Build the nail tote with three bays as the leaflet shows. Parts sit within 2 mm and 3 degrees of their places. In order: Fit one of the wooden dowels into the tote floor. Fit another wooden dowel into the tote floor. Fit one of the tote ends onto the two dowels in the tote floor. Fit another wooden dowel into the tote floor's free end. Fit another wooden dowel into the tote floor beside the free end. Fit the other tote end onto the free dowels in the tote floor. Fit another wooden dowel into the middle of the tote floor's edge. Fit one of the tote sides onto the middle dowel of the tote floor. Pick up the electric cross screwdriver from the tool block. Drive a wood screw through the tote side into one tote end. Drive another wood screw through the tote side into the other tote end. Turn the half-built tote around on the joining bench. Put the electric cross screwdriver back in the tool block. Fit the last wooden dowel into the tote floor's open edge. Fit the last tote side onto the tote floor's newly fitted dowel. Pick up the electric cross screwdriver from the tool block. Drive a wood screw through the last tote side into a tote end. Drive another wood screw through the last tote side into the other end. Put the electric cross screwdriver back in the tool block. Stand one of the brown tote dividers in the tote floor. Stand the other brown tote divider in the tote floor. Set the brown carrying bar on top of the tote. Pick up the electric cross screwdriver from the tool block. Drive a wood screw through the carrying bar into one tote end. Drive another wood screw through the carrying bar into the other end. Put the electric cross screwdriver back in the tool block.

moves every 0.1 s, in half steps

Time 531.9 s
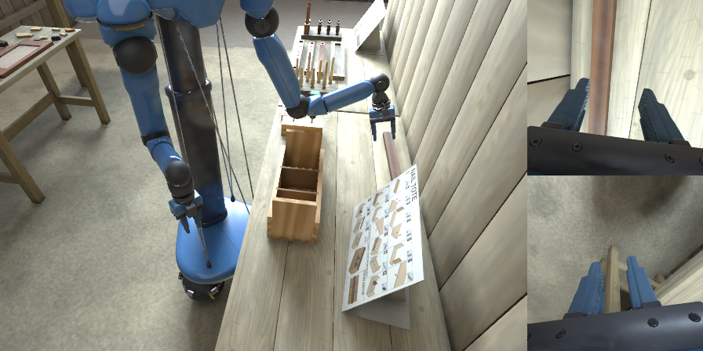C544 R437728427505599489582502557030e398689502 L625717528520594473406526522062e536683543

L557564495515492531500
L547564489524492525500
L540560487528492517500
L530548488530490510500
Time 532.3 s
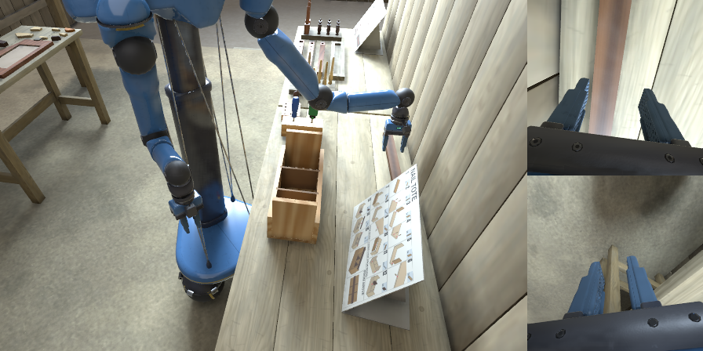C544 R437728427505599489582502557030e398689502 L635731527501599487402504518062e555671539

L518532491528492503500
L509514493
L501502498504498499500
hold
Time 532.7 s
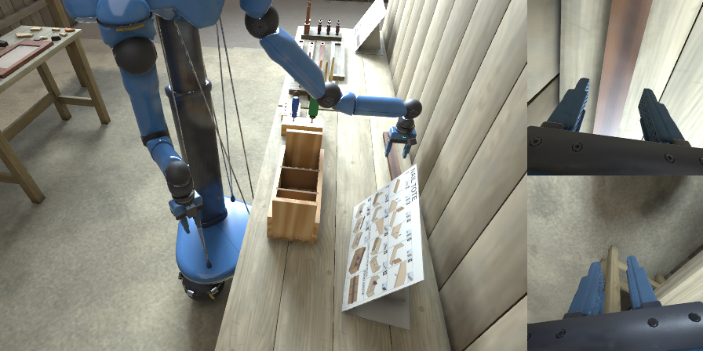C544 R437728427505599489582502557030e398689502 L638735525500600500401500514062e559667535

hold
L501524502
L502548501
L500548500
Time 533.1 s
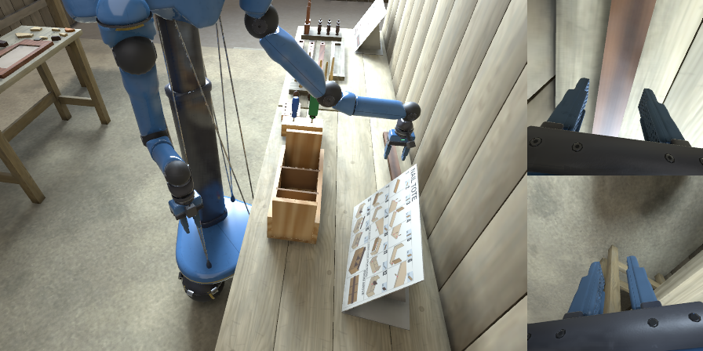C544 R437728427505599489582502557030e398689502 L638740525500600500401500514062e560666535

L500534500
L500518500
hold
hold
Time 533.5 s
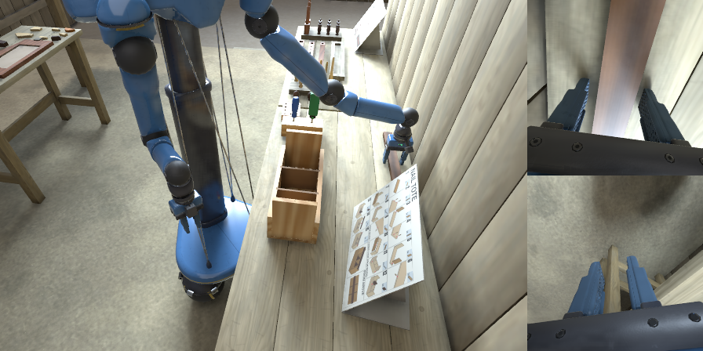C544 R437728427505599489582502557030e398689502 L638745525500600500401500514062e562664535

hold
L500500500500500500460
L500500500500500500460
L500498500500500500460
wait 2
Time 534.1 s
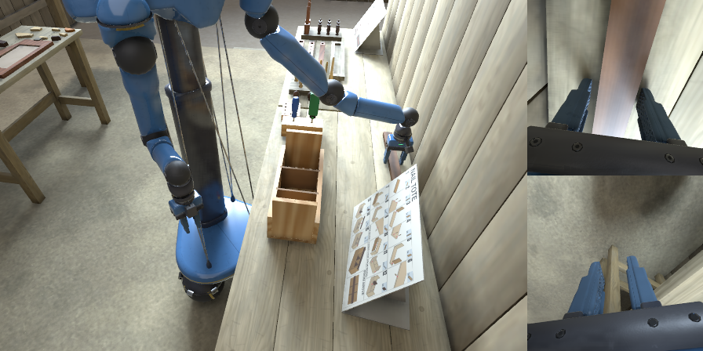C544 R437728427505599489582502557030e398689502 L638745525500600500401500514049e562664535

L498500501500500500460
L500500500500500500490
L500500500500500500490
L500500500500500500490
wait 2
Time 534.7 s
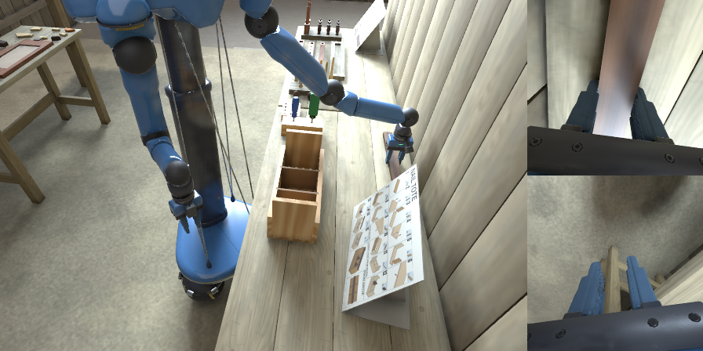C544 R437728427505599489582502557030e398689502 L638745525500600500401500514039e562664535

hold
hold
R500500500500500500540 L500468500
R504498499499498498500 L499436498498502499500
R524486489499488488500 L496428493486504496500
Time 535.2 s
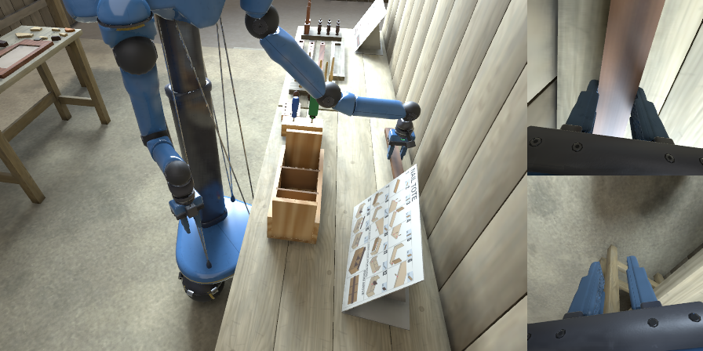C544 R438728426507599489581500558031e398689502 L638737525501600498401501515039e559667535

R550472478497476476500 L489438489475506492500
R577460470495462468500 L477444484465510485500
R595450467492450463500 L463446479458514475500
R600448470488444464500 L447446475458514468500
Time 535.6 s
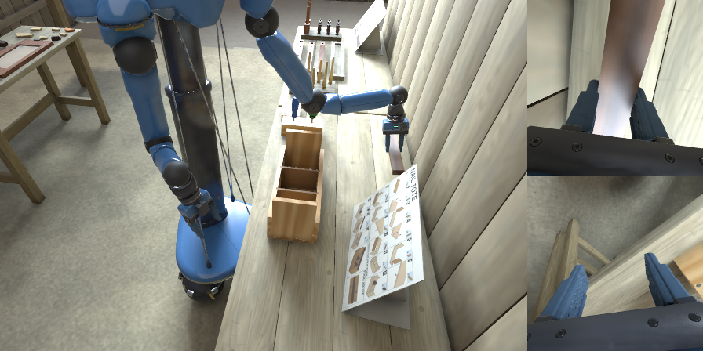C544 R456719420534594491558487581070e402691494 L632724521514594470404521521039e547677541

R599450474486442466500 L434438471461512465500
R595454477487442468500 L424424465463510465500
R592458478486444471500 L420412460464508469500
R588462480485448475500 L421404456466510474500
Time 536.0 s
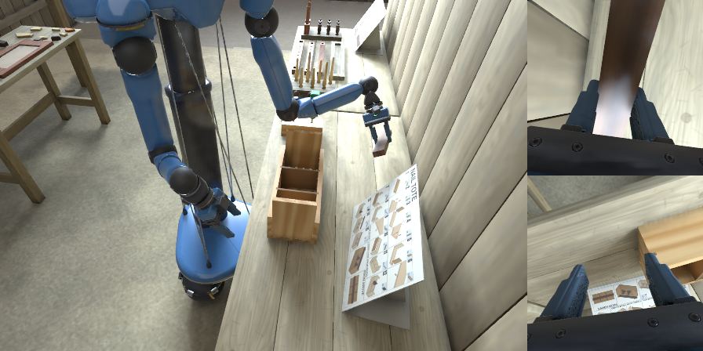C544 R477709415556583501515488598070e409692481 L615707513532577445415549518039e523688544

R584466481485452477500 L426400452467512478500
R578468480488458479500 L430396451468514484500
R571470478488464480500 L433398454470516490500
R557476480491472482500 L443414460476516494500
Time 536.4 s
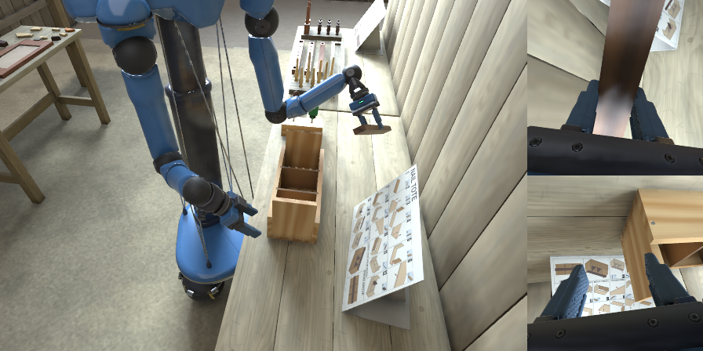C544 R493702410566574512484498599070e417690468 L600685504533559426423562514039e511691544

R542482486494480487500 L456434469481516499500
R523488492496490493500 L477462484489510499500
L495488495
L500498500
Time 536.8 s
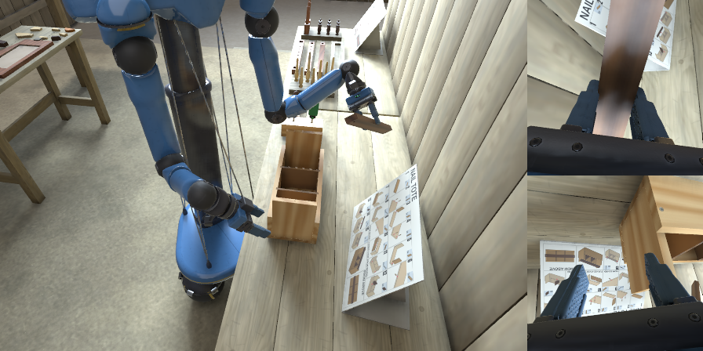C544 R498701409568572515477501597070e420689463 L595679500529554421424563515039e511691544

hold
hold
hold
R498502501
hold
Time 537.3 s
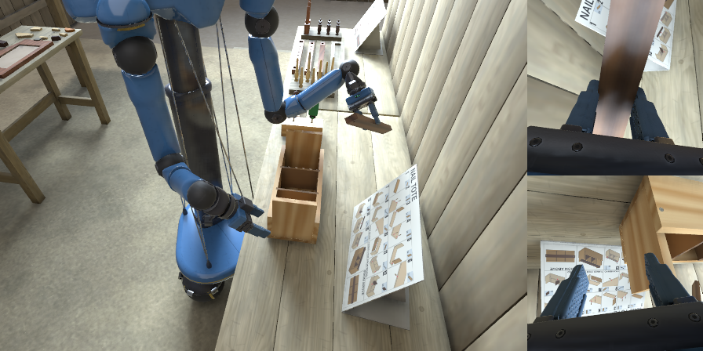C544 R497701409568572515477501597070e419689463 L595679500529554421424563515039e511691544

hold
hold
R500496500 L500494500
R500484500e499484498 L500482500e502484499
R500466500e500466500 L500466500e502466499
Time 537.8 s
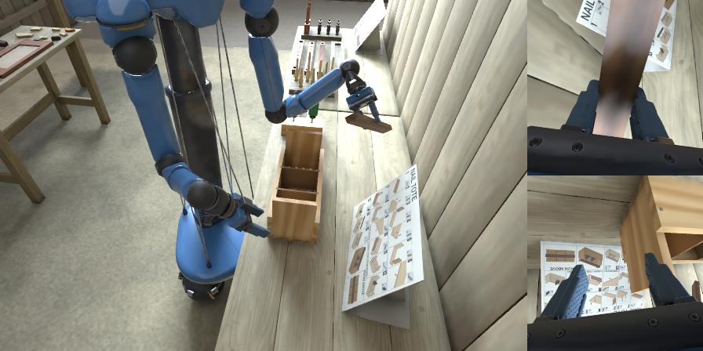C544 R497699409568572515477501597070e419688463 L596677500529554421424563515039e512690544

R500452500e501456498 L498452501e502456501
R498448501e501456498 L498448501e506456500
R498452501e501458498 L498452501e504458501
R500458500e501460498 L498456501e502460499
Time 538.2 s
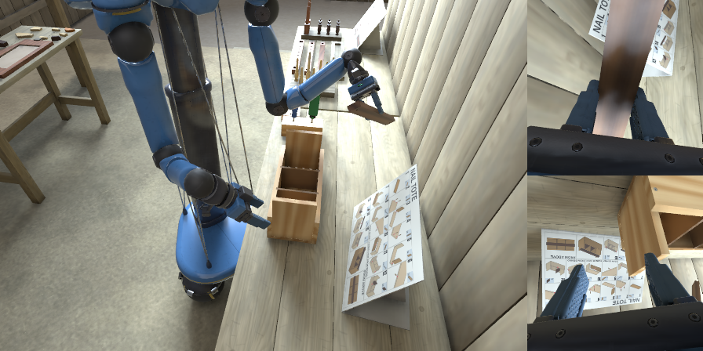C544 R497689409568572515477501597070e420679463 L595667500529554421424563515039e512680544

R500462500e500460500 L500460500e500460500
R500464500e498460501 L500464500e498460501
R498474501e497460505 L498472501e494460500
R498488501
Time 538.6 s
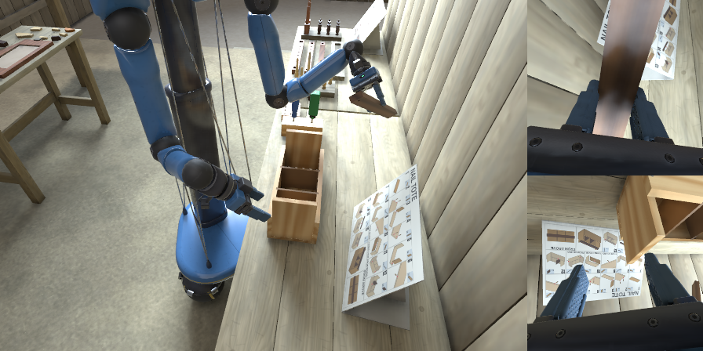C544 R497681409568572515477501597070e419670463 L595659500529554421424563515039e512671544

hold
hold
L502496499
hold
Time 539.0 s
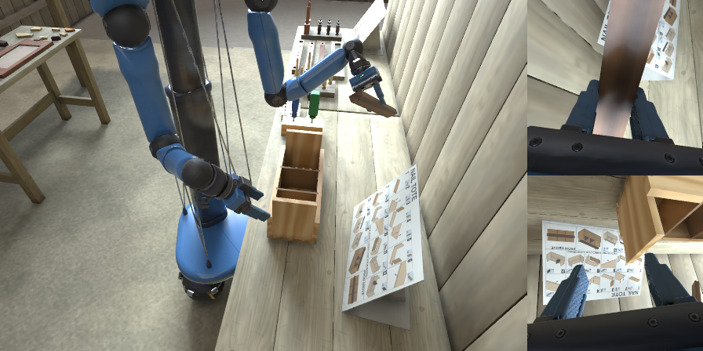C544 R497681409568572515477501597070e419669463 L595659500529554421424563515039e511671544

B500500501
B499497507
B498492517
B496486529
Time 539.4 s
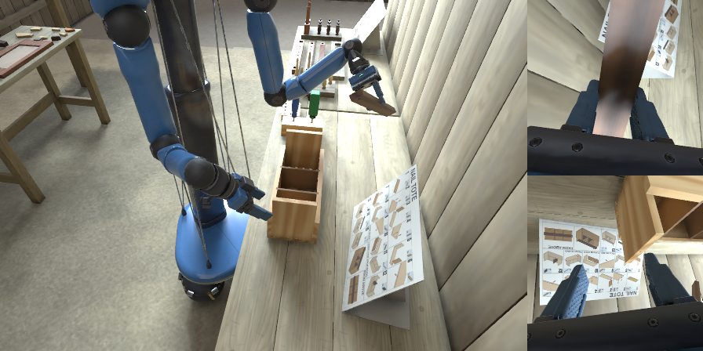C544 R499681410568572517475501597070e420669462 L595659504531554422423563513039e509671545

B495481540
B494476549
B493472558
B492468565
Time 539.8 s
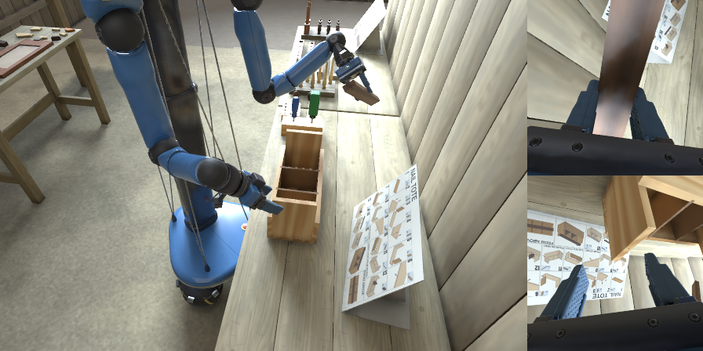C544 R506681415565572526461501592070e420669456 L587659522542554427422563502039e497671551

B492466571
B492464575
B492464577
B492463577
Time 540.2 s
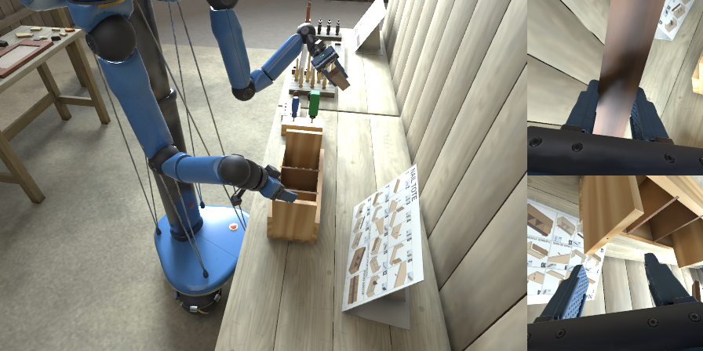C544 R515681426557572540442501581070e422669446 L570659549557554438424563484039e476671556

B492464575
B492465573
B493468568
B493471561
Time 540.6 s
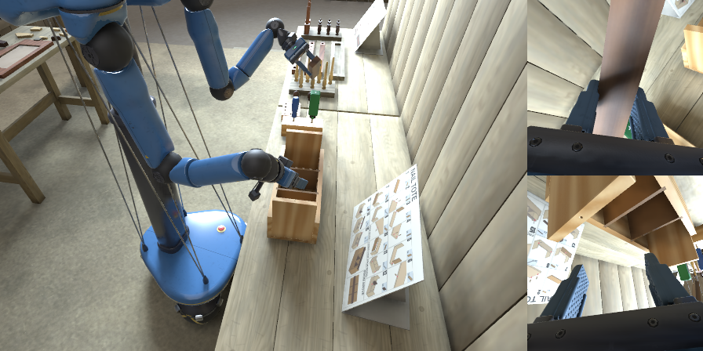C544 R522681438547572552425501566070e427669438 L548659570570554453429563468039e455671556

B494475553
B495479544
B496484535
B497490523
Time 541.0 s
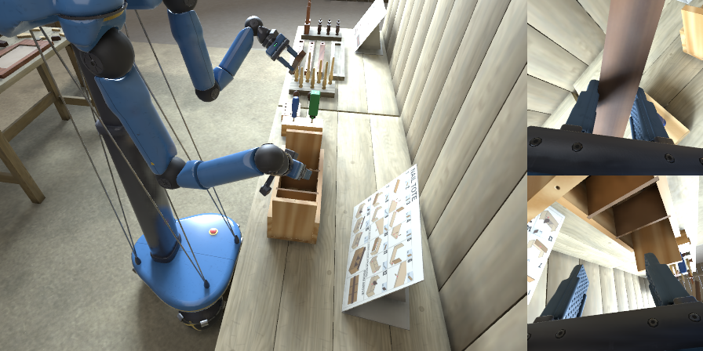C544 R524681447539572558416501555070e431669433 L532659581576554463435563458039e442671554

B498495511
hold
hold
hold
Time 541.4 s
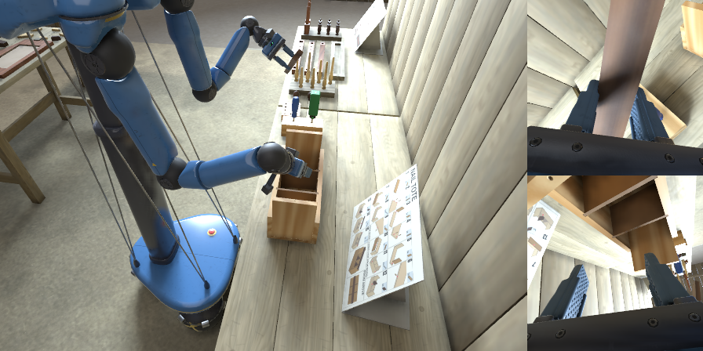C544 R525681448538572559415501553070e431669432 L530659582576554464435563457039e440671554

hold
hold
R500500509501492498500 L492486466490510494500
R502500522502484497500 L485474432477520487500
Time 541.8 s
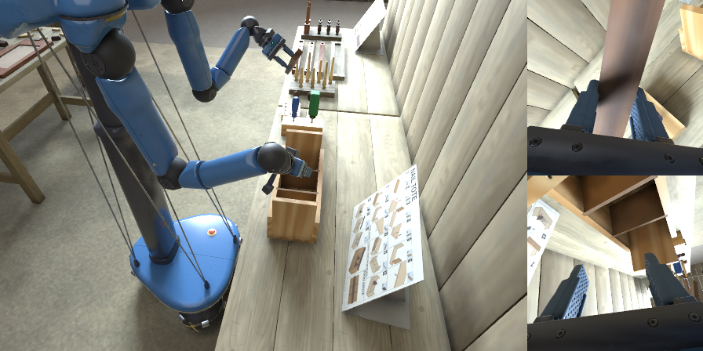C544 R525681449537571560414501551070e431669432 L530658579576551460435563457039e439671553

R504500530504478493500 L478464408470530481500
R505500537503472490500 L472456393464536478500
R508502543504466489500 L469454391462540474500
R510502547508462486500 L470458394462540470500
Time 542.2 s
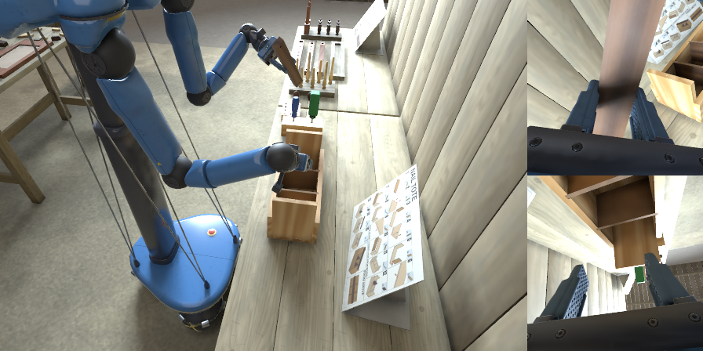C544 R526681457528567568406506532070e436668432 L524649558568526432434562458039e434672547

R511500550510458483500 L474470399465540469500
R510500551509456480500 L479482402465540469500
R509502553507458479500 L484494402463542472500
R507504554508458477500 L482506401462542479500
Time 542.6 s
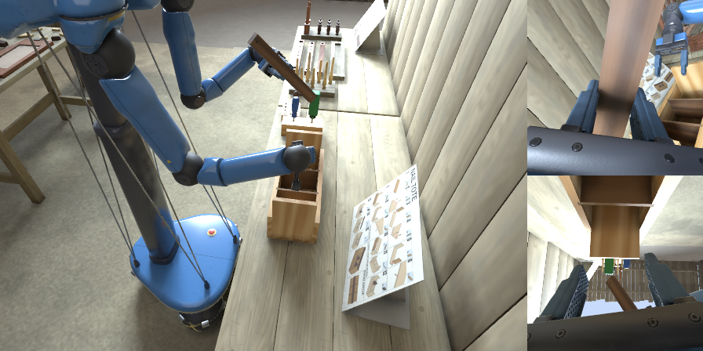C544 R528682468513560579402519502070e444665433 L519645535545490411436566460039e430672543

R505504553508460477500 L481518402459542487500
R503504552510464478500 L477530405459542496500
R500504550509468480500 L474544408462540506500
R500502546508472482500 L472552414467536514500
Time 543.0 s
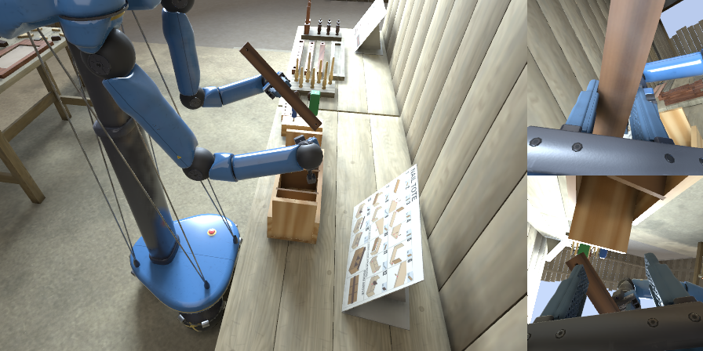C544 R529683480499553585410536476070e451662435 L515651515516461409427557462039e429672543

R500500537508478486500 L474548431475528516500
R500498525505486491500 L479540452484518516500
R498498512 L487524474494510510500
R498498503
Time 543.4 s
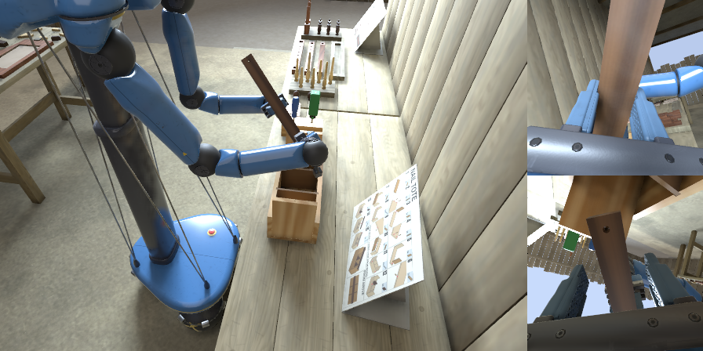C544 R529683486492550586416543467070e454661437 L510660504508450414416543467039e429672543

hold
hold
R498512520503500499500
R497524537
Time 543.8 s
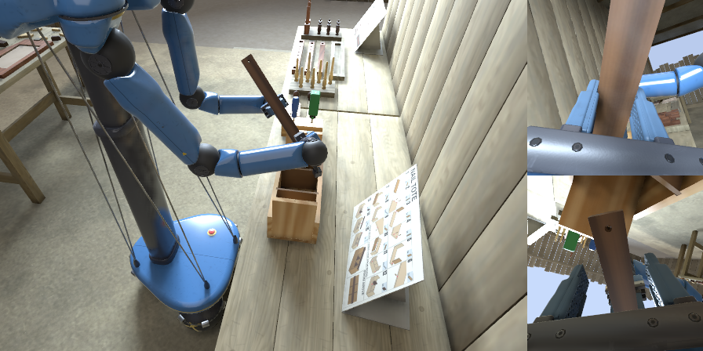C544 R529684488493549587416544468070e454661437 L510660504507450413416544468039e429672543

R497524539
R498514529
R497506514
R498502503
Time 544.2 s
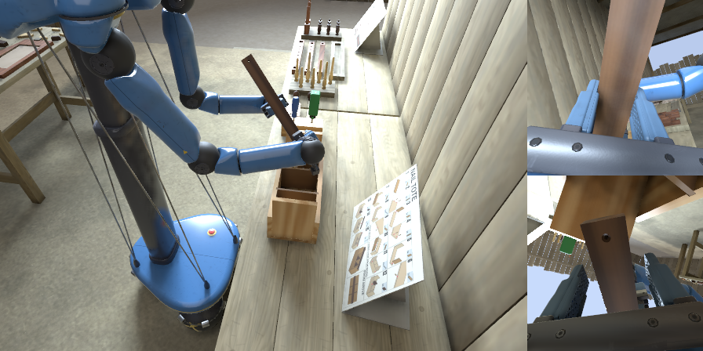C544 R529688494493549587416544468070e453661439 L510660504507450414416544468039e429672543

hold
hold
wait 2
R500498500
hold
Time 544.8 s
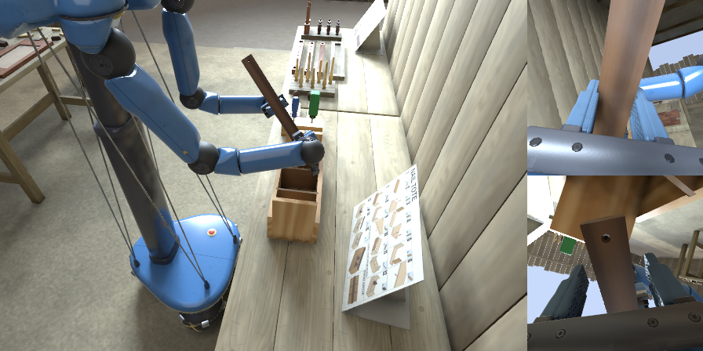C544 R529688494493549587416544468070e453661439 L510660504507450413416544468039e429672543

R499498502
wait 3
R500498500500500500460
R500498500500500500460
R500500500500500500460
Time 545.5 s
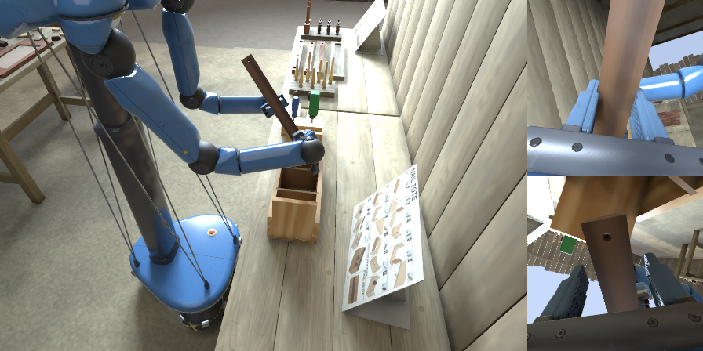C544 R529688494493549587416544468070e453661439 L510660504507450413416544468039e429672543

hold
R498498499500500500460
R498498499500500500460
R500498500500500500490
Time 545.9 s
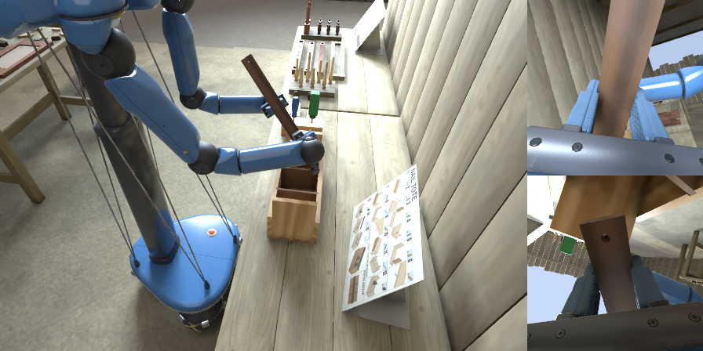C544 R529688494493549587416544468039e453661439 L510660504507450414416544468039e429672543

R500500500500500500490
R500498500500500500490
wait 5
L500500500500500500526
hold
hold
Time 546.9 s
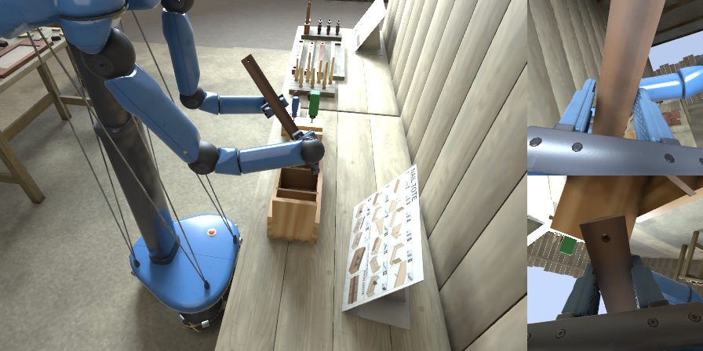C544 R529688494493550586416544468039e453661439 L510660504507450414416544468055e429672543

hold
hold
hold
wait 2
R499496493 L497514526
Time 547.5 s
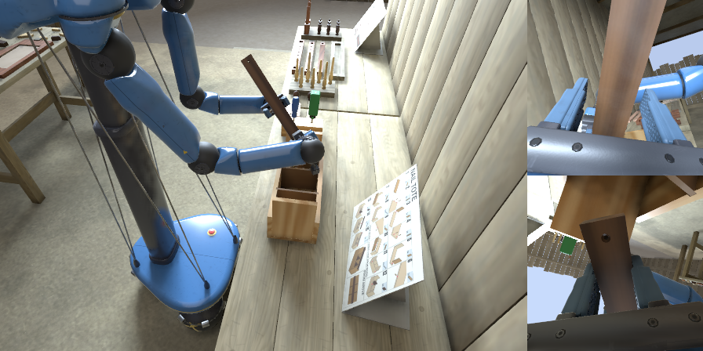C544 R529688494493550586416544468039e453661439 L510660504507450414416544468065e429672543

R502492485 L494526547
R508486470497504505500 L496522541
R515484453490508510500 L497512521
R533488429479518513500 L500504509
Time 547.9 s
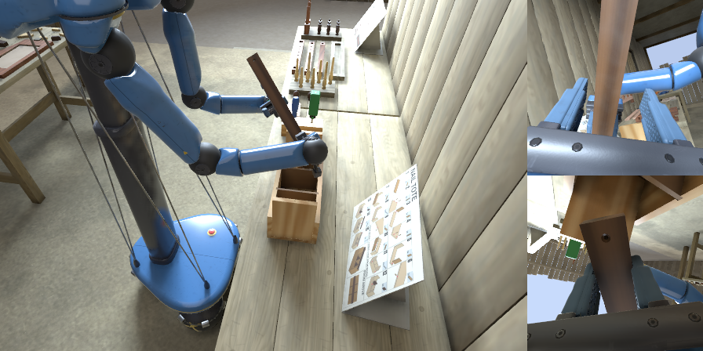C544 R532685486495555584413538470039e454661437 L510664512507450414416544468065e431672543

R551496409467526518500 L499500502
R562508402459530521500
R569516401457532520500
R570518399455532516500
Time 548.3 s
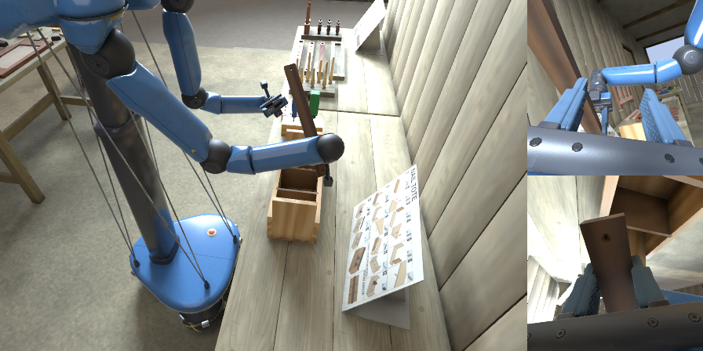C544 R546688464503578563403517483039e463655434 L510664512507450414416544468065e431672543

R564516396453532515500
R558512391451532514500
R551506387451530514500
R542496384452528512500
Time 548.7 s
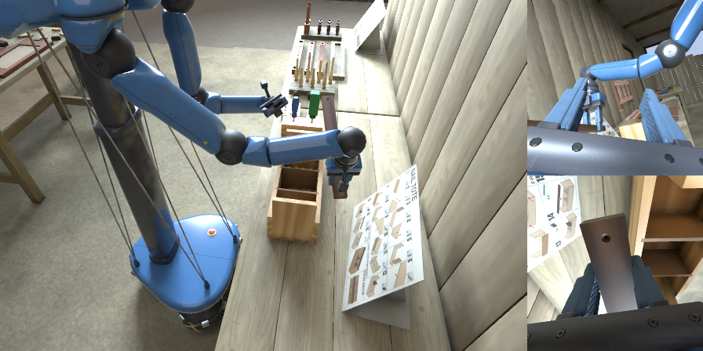C544 R558690440504596528400503503039e475645431 L510664512507450414416544468065e431672543

R532490385453528510500 L500500500
R521486404460522510500
R512484429471516507500
R504488463485508503500
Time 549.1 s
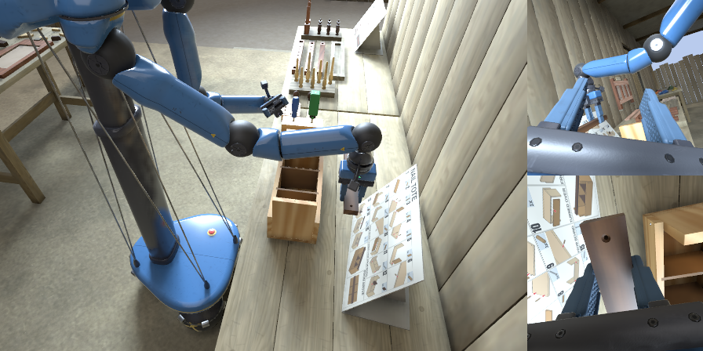C544 R562688421500600500402500519039e483636429 L510665512507450414416544468065e431672544

R500496491
hold
hold
R500498500
R500498500503500499500
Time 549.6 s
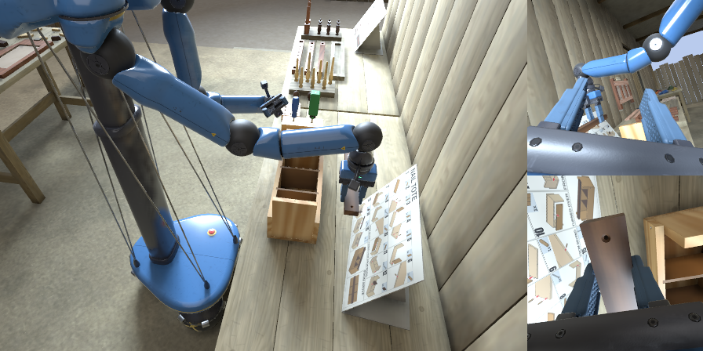C544 R562688420500600499402500519039e483635429 L510665512507450414416544468065e431672544

B497501500
R499498502503500499500 B486503500
B471506501
B457509502
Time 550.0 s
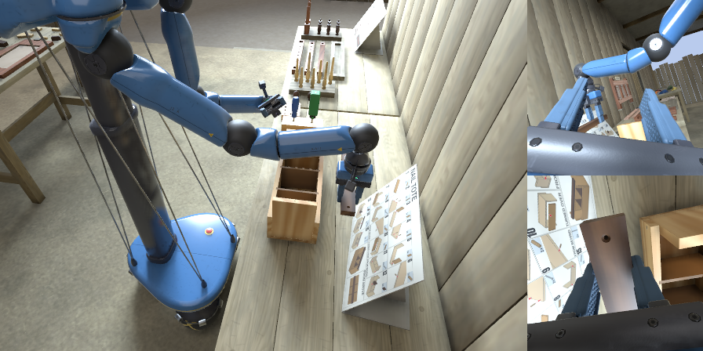C544 R558689422499600500402499519039e477635432 L506665513508450413416543468065e425672546

B448511502
B444511502
B445511502
R503500499503500499500 B451510502
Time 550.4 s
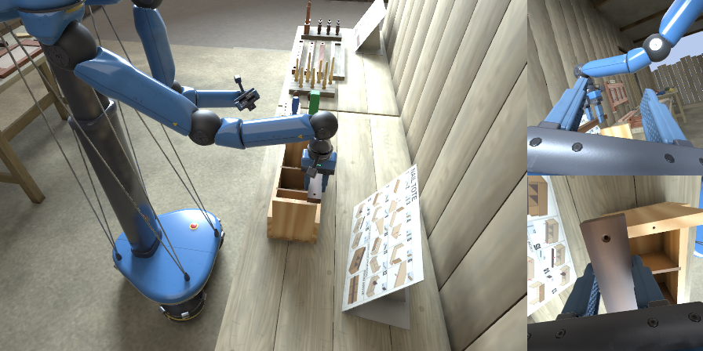C544 R534687434501600499402501518039e455635441 L480664525508450414417544467065e402672555

B461508501
R509506496 B474505500
B488502500
hold
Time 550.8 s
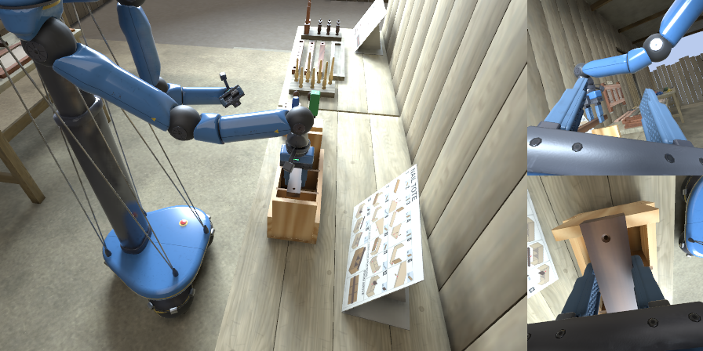C544 R522687438501600500402501518039e443635446 L468664529508450414417544467065e390672560

hold
hold
hold
hold
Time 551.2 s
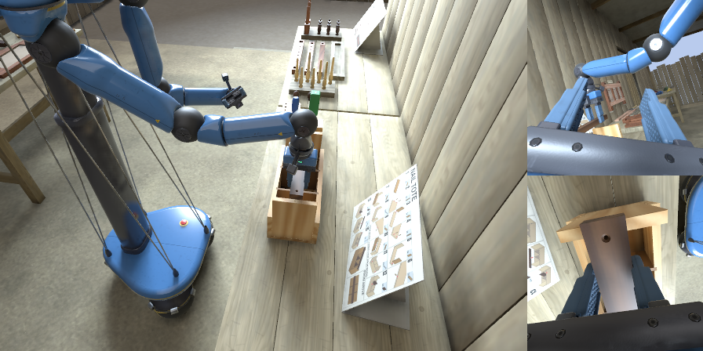C544 R524688437500600500402500518039e444635446 L471665528508450414416544467065e391672560

hold
hold
hold
hold
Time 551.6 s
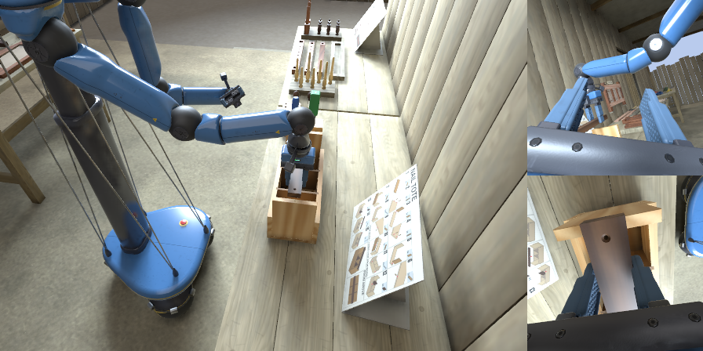C544 R523687438500600500402500518039e443635446 L469664529508450414416544467065e390672560

L522498485509498484500
L542494471519496467500
L556492458526496455500
L564492451530498448500
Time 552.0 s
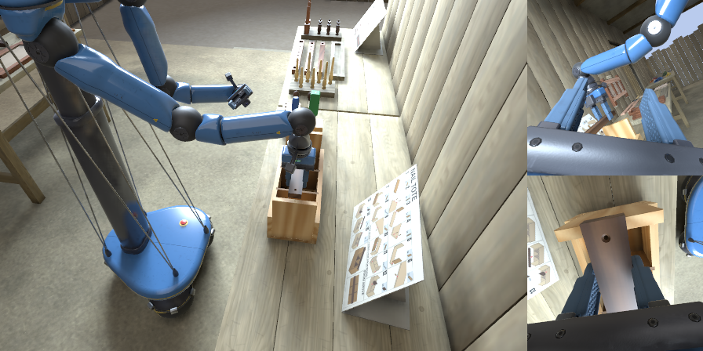C544 R523688438500600500402500518039e444635446 L478664523501460408429564471065e400671562

L565490450532500444500
R501500498 L563490450532500444500
L558492450531500442500
L556492454531502442500
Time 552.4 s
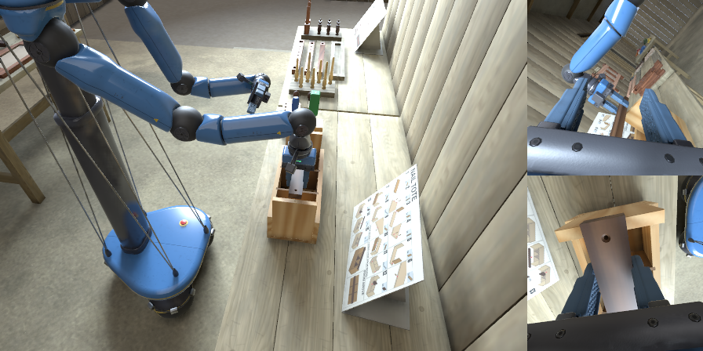C544 R523688438500600500402500518039e444635446 L492662512488485402464593490065e419667562

L553494459530504443500
R499498502 L553496463532506444500
L554498466532506444500
L554502471532508444500
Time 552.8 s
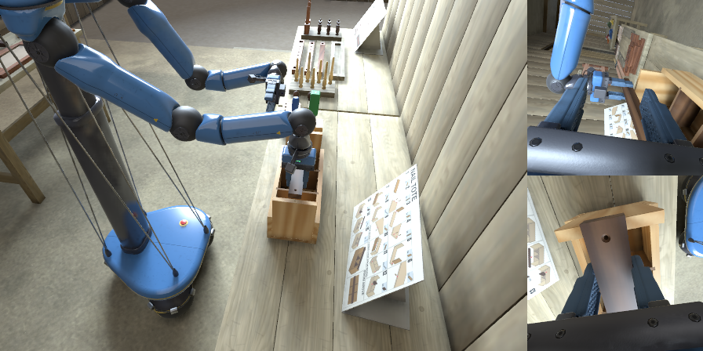C544 R523688438500600500402500518039e444635446 L504661503483514402506599513065e434660560

R500498500 L551506476533512445500
L550506480534514448500
L549508486534514448500
R500498500 L547512490536518449500
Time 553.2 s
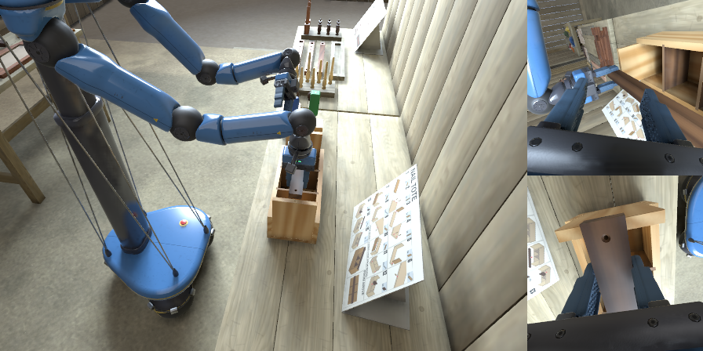C544 R523688438500600500402500518039e444635446 L515663499485545412546582534065e446653556

L546514496537522452500
L546516501537524455500
L543518506539526456500
L538518510540530458500
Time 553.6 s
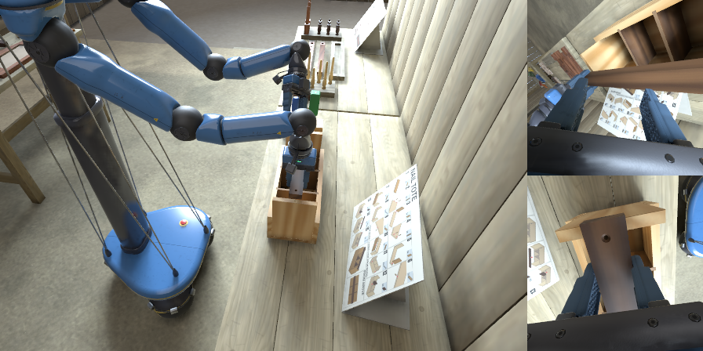C544 R524688438500600500402500518039e444635446 L525667499491572431577549541065e454645551

L534520513541534464500
L531520515542536466500
R500500500 L527520518542538471500
L523518520543542476500
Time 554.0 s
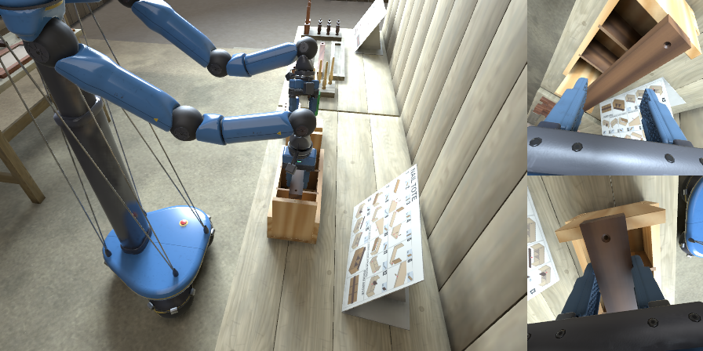C544 R524688438500600500402500518039e444635446 L533671502497591458595516526065e459638544

R500498500503500499500 L518516522543544481500
L513514521543544485500
L509510521539544488500
R499500502 L505508519534540492500
